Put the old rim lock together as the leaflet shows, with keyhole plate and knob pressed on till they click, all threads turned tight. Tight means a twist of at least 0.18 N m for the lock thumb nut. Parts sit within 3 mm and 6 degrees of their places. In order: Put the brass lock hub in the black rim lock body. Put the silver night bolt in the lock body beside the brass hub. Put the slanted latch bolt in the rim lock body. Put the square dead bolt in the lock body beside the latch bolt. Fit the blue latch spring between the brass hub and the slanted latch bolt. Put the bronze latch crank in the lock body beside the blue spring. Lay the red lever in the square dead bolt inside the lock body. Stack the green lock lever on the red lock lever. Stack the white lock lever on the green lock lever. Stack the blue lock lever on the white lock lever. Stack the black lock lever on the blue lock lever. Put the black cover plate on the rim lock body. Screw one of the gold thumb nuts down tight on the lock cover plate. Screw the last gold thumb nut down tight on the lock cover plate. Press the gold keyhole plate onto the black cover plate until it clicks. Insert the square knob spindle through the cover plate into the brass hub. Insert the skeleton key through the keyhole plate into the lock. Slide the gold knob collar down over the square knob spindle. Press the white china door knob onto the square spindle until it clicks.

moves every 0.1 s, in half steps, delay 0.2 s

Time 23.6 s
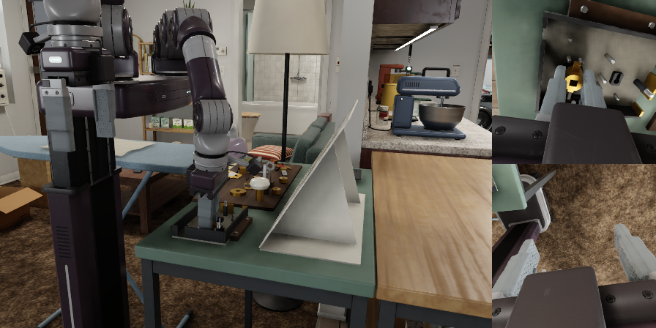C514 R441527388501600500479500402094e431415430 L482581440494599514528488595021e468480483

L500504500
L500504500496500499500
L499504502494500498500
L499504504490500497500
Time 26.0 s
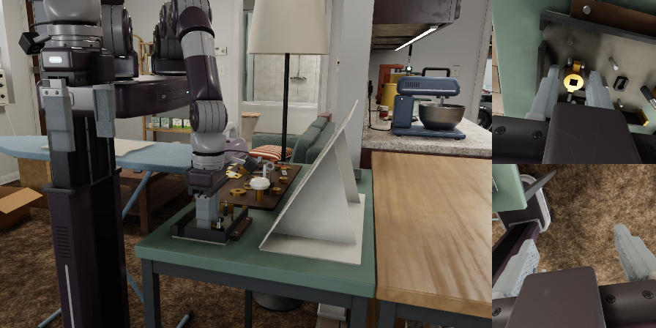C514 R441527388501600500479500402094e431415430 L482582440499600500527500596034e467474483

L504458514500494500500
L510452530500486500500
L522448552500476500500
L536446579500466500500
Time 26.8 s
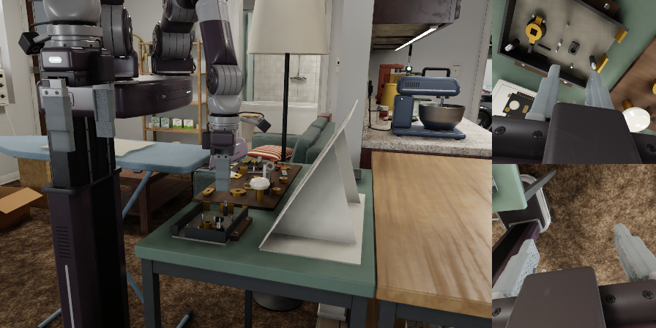C514 R441527388501600500479500402094e431415430 L490564459499600499498501600034e473452492

L553494626504444501500
L554500624502444501500
L556502624502444499500
L555502626504444499500
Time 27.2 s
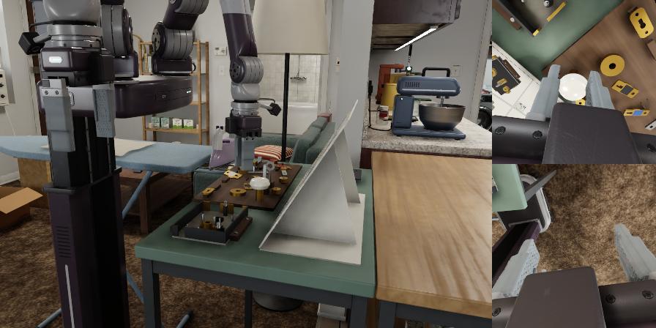C514 R441527388501600500479500402094e431416430 L502561485499600499459501591034e482441506

L553504626504444499500
L554506624502444499500
L553514626502444499500
L551522625502444499500
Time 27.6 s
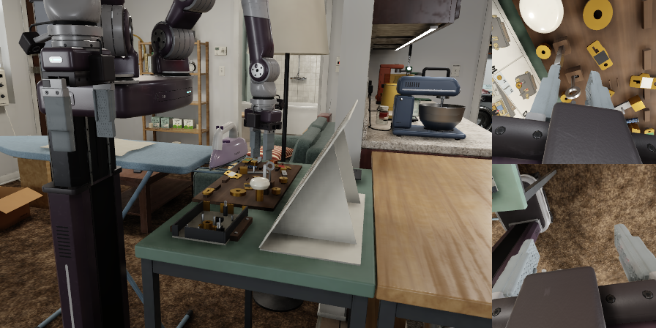C514 R441527388501600500479500402094e431416430 L513561511499600499426500567034e494438521

L552530623502444499500
L553538621502444501500
L547540611502450501500
L539534595502460499500
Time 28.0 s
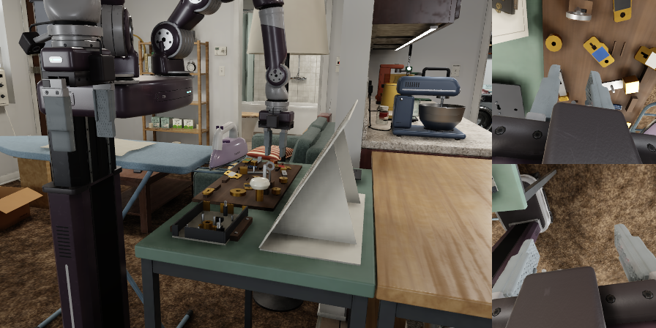C514 R441527388501600500479500402094e431416430 L524565536499600499405500532034e505441539

L528526568503470497500
L517518542502480499500
L508510523501490498500
hold
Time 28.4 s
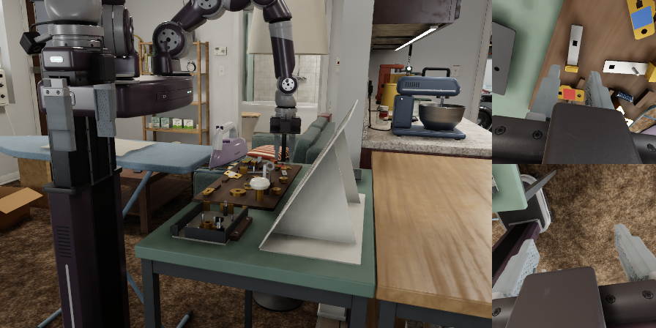C514 R441527388501600500479500402094e431416430 L532572553499600499400499506034e512448553

hold
hold
L496506507
L495512511
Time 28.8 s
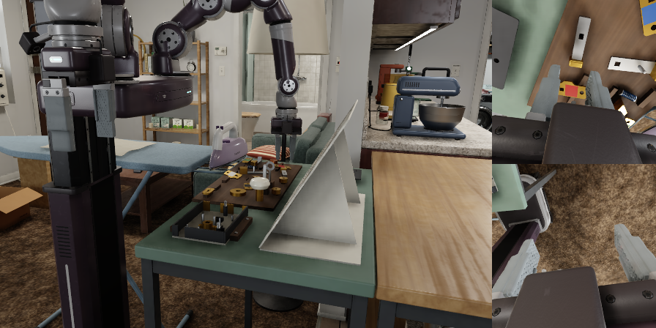C514 R441527388501600500479500402094e431416430 L532572555500600500400500503034e512449555

L495522509
L498530506502498501500
L499536502
L500534500
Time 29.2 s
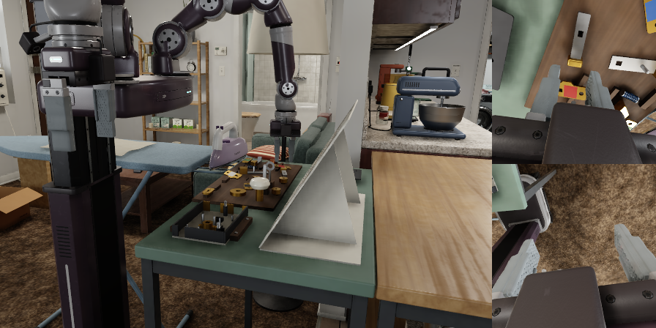C514 R441527388501600500479500402094e431416430 L532575557500600500400500503034e513451556

L498526501
L498516501
hold
hold
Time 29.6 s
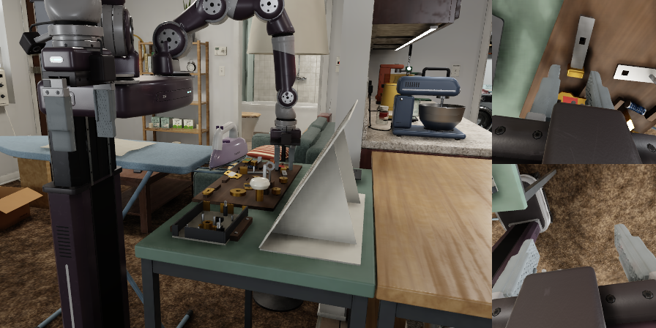C514 R441527388501600500479500402094e431416430 L532581557499600501400499503034e515457556

hold
L499502502
L499502502498500499466
hold
hold
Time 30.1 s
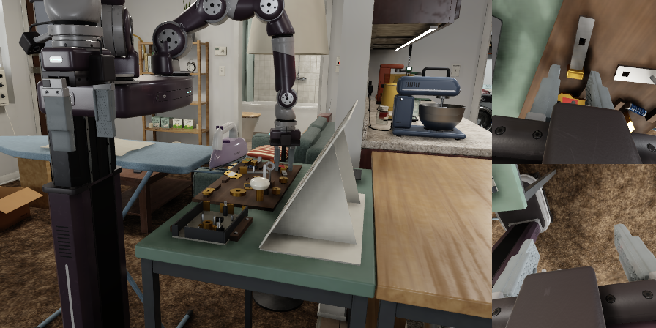C514 R441527388501600500479500402094e431416430 L532582556500600500400500503034e516458556

hold
L498500501
L498494501
L498482499
L495460494500496500500
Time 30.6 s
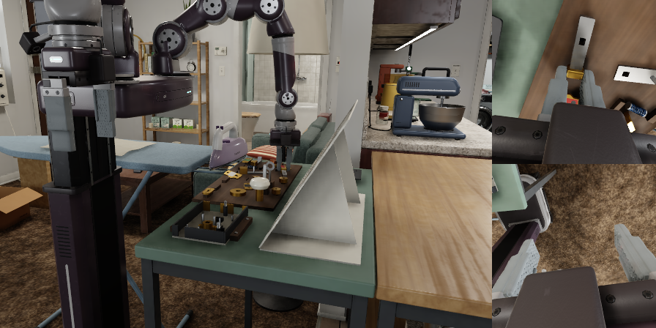C514 R441527388501600500479500402094e431416430 L532582557500600500400500503019e516458556

L492440485500490500500
L481426465500478500500
L468422445499464502500
L454434420499448502500
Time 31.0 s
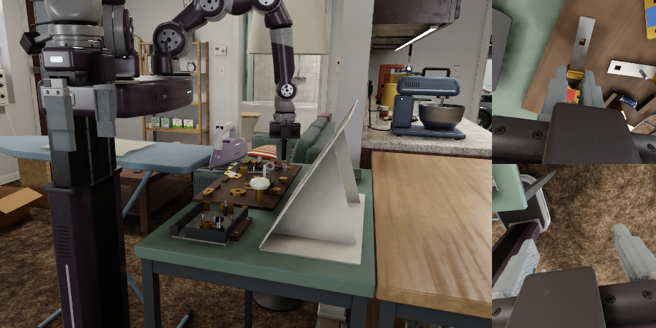C514 R441527388501600500479500402094e431416430 L531574555500600500400500499019e512450555

L445454401499434502500
L442474392499428502500
L439490387499426502500
L439500385498424501500
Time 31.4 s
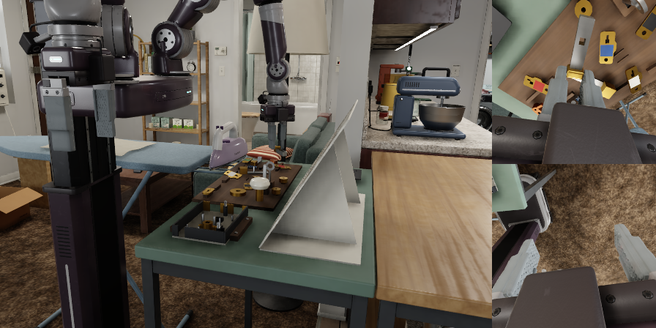C514 R441527388501600500479500402094e431416430 L523560539501600501407501464019e503437543

L437502386498424501500
L437502386498424501500
L437502386498424501500
L437502386498424501500
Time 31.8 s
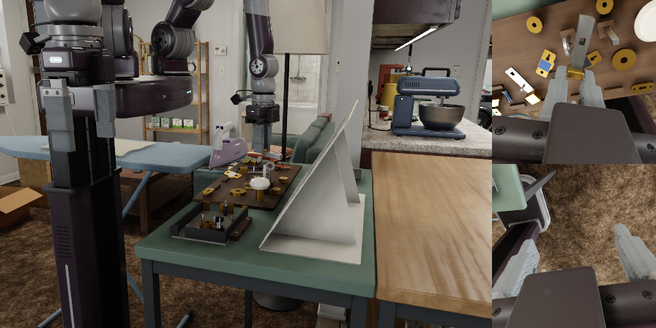C514 R441527388501600500479500402094e432416430 L511558515500600501439501421019e493435525

L436502384498424499500
L436500384498424499500
L437502386496424501500
L437502386496424501500
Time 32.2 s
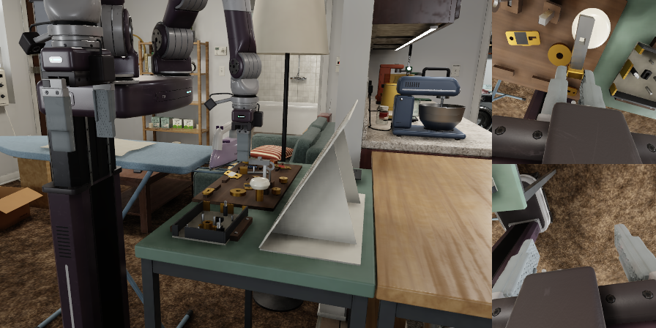C514 R441527388501600500479500402094e432416430 L499558490500600501490502400019e481437509

L438504384498424501500
L438510384498424499500
L438520384496424499500
L439540387496426499500
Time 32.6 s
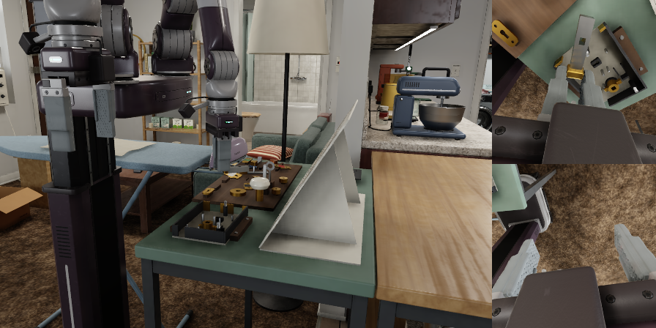C514 R441527388501600500479500402094e432416430 L486558466500600501544501410019e470442498

L442556392496430499500
L449564408498440499500
L460560428496452501500
L474544453496468501500
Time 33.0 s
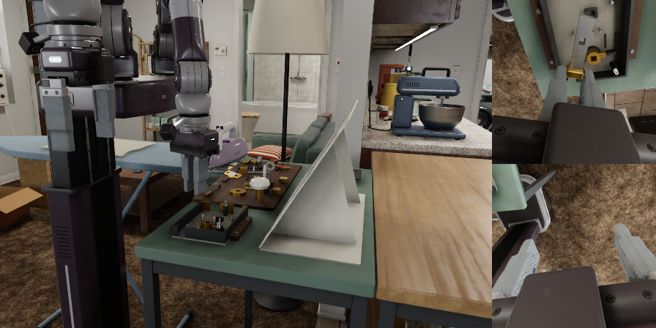C514 R441527388501600500479500402094e431415430 L474566442501600501584500446019e461457486

L484526475496480499500
L493514490
hold
hold
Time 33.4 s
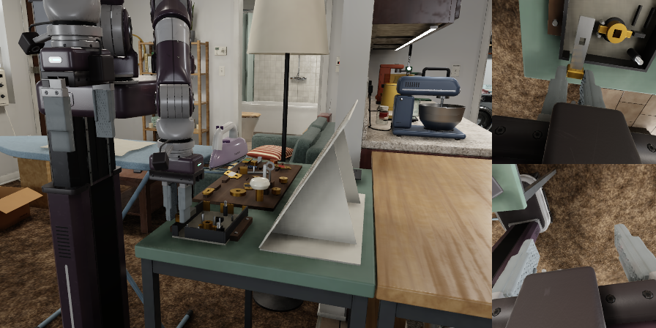C514 R441527388501600500479500402094e431415430 L468575430501600500595499469019e457472481

hold
L499502502
L500504500502498499500
L500508500
L500510500
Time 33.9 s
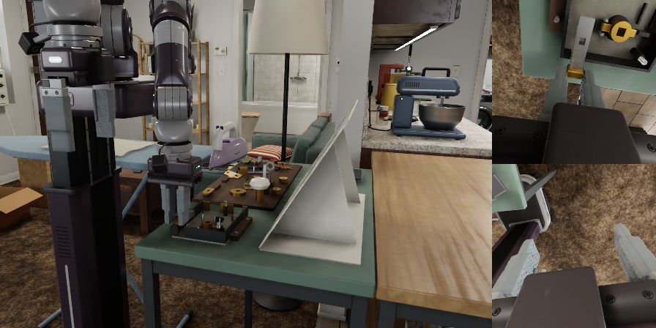C514 R441527388501600500479500402094e431415430 L468576430501600499595499470019e457473481

L499512502
L499512502
L499512504
L499512502
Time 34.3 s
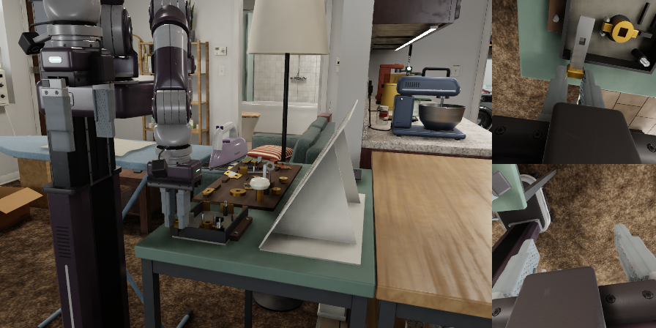C514 R441527388501600500479500402094e432415430 L468577429502600500596499471019e456475481

L501512502
L501512502
L499510502
L499510502
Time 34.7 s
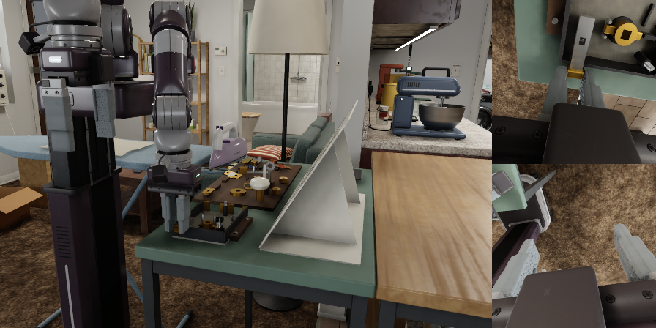C514 R441527388501600500479500402094e432415430 L468580429502600500596499471019e457477480

L499512502
L499512502
L499508502
hold
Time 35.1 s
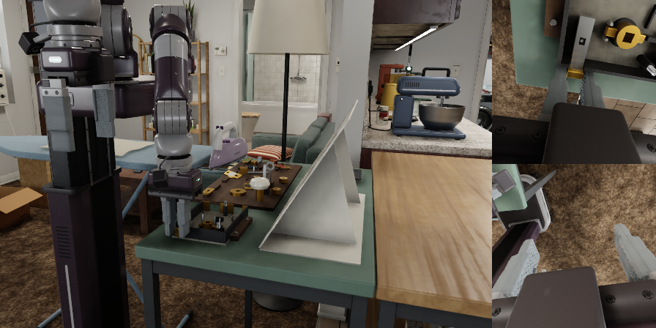C514 R441527388501600500479500402094e432415430 L468582429502600500596499471019e457480480

hold
hold
L499502504500500500510
L499502504500500500506
hold
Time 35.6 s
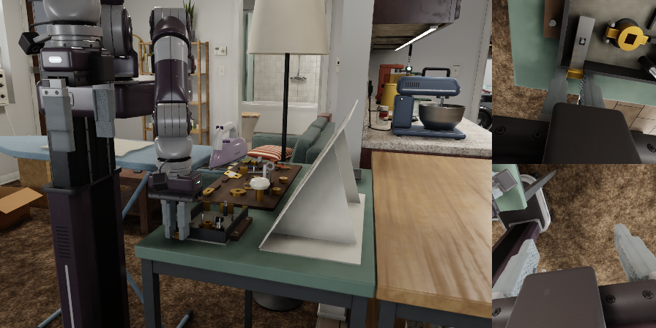C514 R441527388501600500479500402094e432415430 L468583429502600500596498471019e457480480

hold
L499496502
L501488502
L501470502
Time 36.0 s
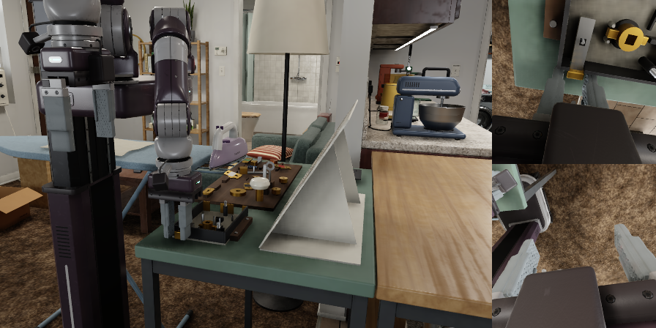C514 R441527388501600500479500402094e431415430 L468583429502600500596499471025e457480480

L501448504
L503438518
L509442534
L516458559
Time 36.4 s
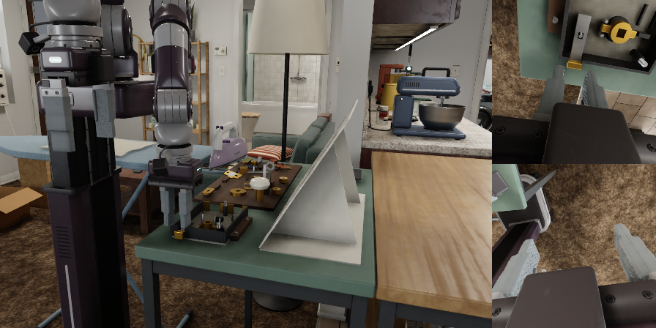C514 R441527388501600500479500402094e431415430 L468575430502600500596498471025e457474481

L525478588
L533492611
L536500627
Re499500502 L539502634502502501500e540444536
